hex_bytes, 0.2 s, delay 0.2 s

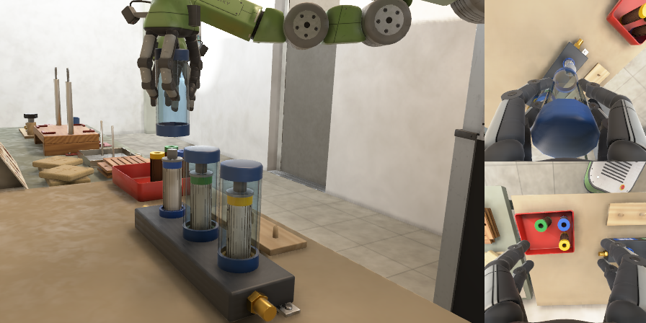R -162 80 1003, 0 100 -1, 53 -1 -85, 110, tips 19 -63 147, 18 63 146, -18 63 147, -18 -63 146. L -116 38 726, 1 100 0, 37 0 93, 36, tips 18 26 145, 18 -26 145, -18 -26 145, -18 27 145. Base. Camera 300, 1 21 98, 100 -3 0

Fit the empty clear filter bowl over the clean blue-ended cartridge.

8058077FB80080080020680080080080080080080080080080080080080081185F800800800D4D800800800800800800800800800800800800800800800
